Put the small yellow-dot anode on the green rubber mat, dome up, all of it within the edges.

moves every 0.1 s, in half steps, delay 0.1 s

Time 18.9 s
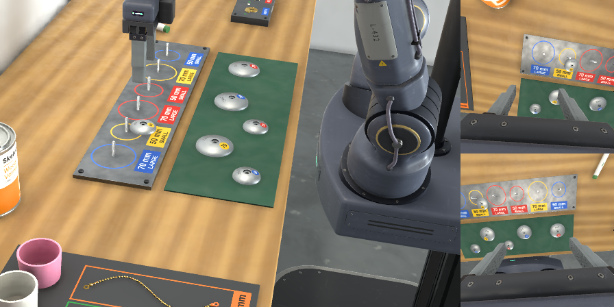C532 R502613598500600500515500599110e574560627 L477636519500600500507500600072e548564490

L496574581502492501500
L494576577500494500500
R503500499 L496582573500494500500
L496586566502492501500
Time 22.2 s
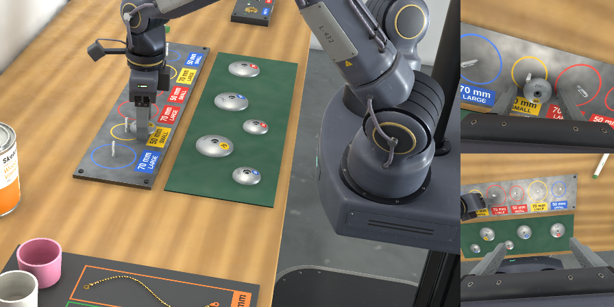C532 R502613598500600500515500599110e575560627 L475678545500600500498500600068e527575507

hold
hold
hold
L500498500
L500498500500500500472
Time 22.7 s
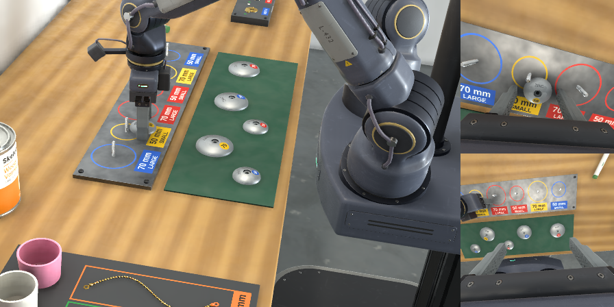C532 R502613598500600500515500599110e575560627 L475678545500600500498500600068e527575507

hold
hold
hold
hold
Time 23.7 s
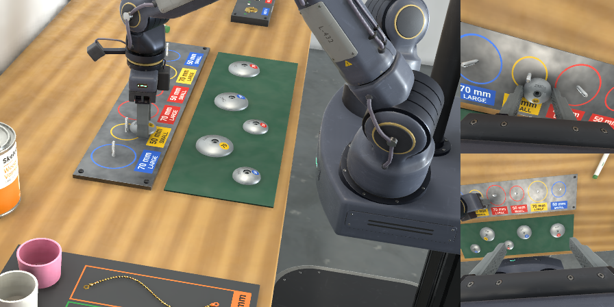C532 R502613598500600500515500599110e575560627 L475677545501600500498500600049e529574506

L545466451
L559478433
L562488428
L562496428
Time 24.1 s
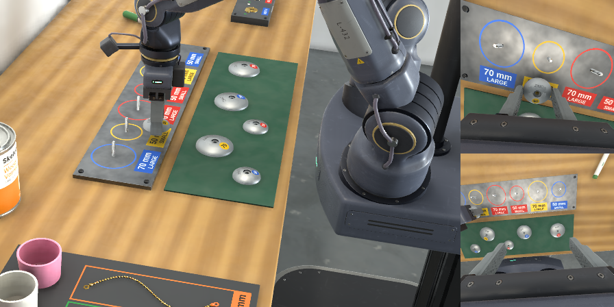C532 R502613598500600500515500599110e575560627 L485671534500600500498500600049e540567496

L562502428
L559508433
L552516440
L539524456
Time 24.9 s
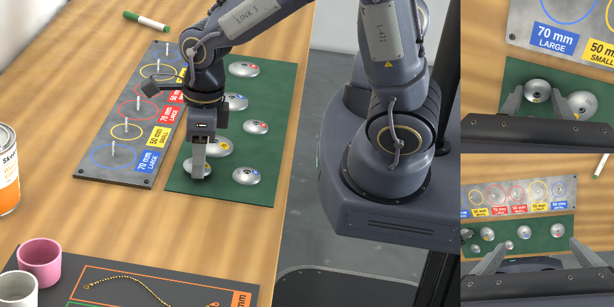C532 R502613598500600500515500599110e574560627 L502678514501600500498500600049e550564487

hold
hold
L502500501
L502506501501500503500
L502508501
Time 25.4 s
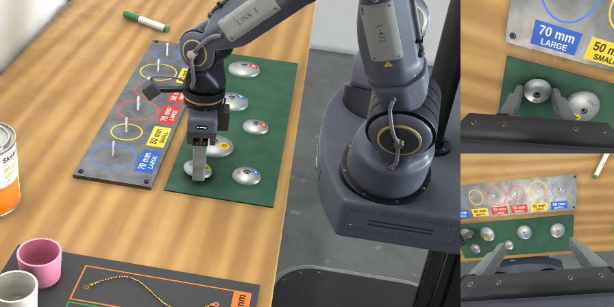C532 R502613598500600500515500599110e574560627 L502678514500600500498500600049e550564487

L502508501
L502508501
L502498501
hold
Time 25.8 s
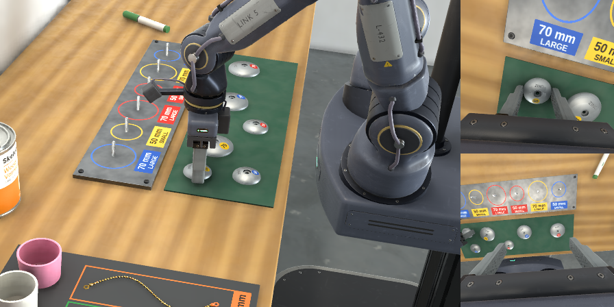C532 R502613598500600500515500599110e574560627 L502679514499600500497500600049e550564488

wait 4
L503500499500500500516
hold
hold
hold
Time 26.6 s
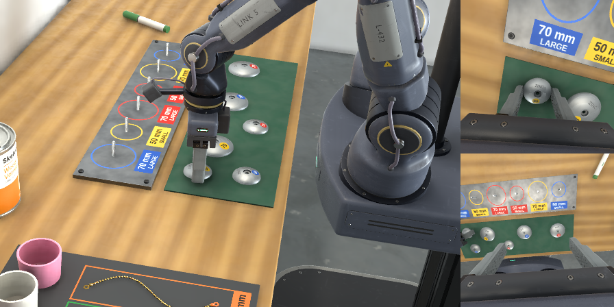C532 R502613598500600500515500599110e574560627 L502679514499600500497500600048e550564488

hold
L500498500
L500490500
L502470501
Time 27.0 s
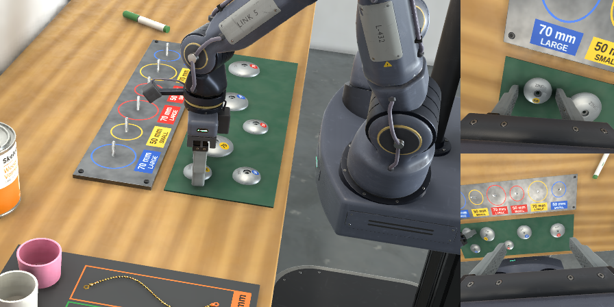C532 R502613598500600500515500599110e574560627 L502678514500600500497500600064e550564487

L502446501
L502420501
L502408501
L503420499
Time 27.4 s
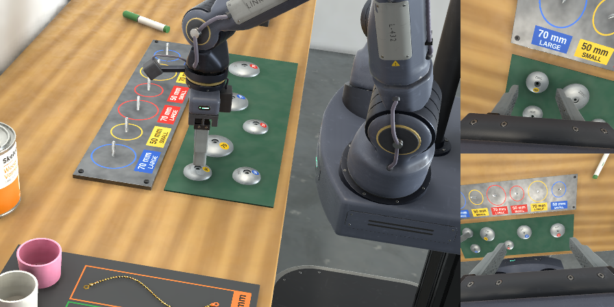C532 R502613598500600500515500599110e574560627 L502664514499600500497500600064e560561485

L503444499
L502472501
hold
hold
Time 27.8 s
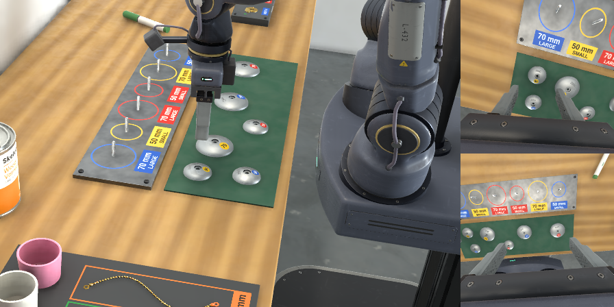C532 R502613598500600500515500599110e574560627 L502656514499600500498500600064e564560484

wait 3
L501500498
hold
hold
L503498499
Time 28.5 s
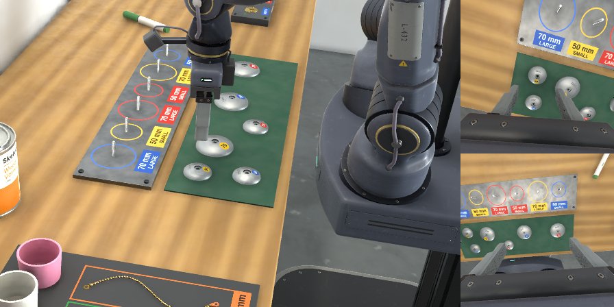C532 R502613598500600500515500599110e574560627 L502657514500600500498500600064e564560484

hold
hold
hold
hold
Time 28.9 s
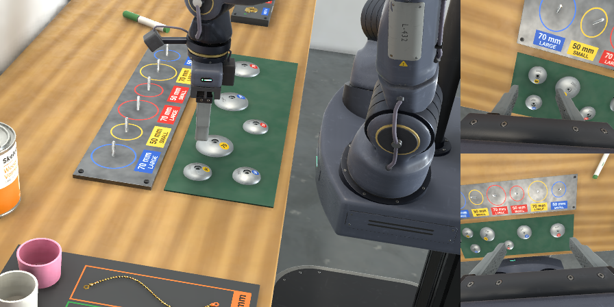C532 R502613598500600500515500599110e574560627 L502656514500600500497500600064e564560484

hold
hold
hold
hold
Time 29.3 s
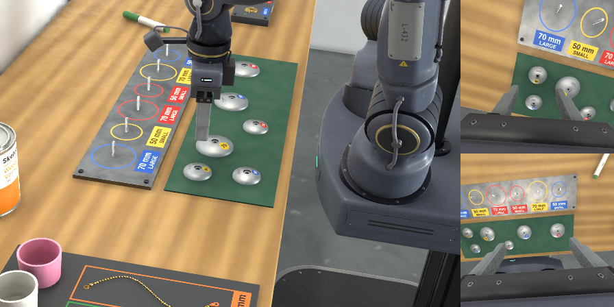C532 R502613598500600500515500599110e574560627 L502656514500600500497500600064e564560484

done
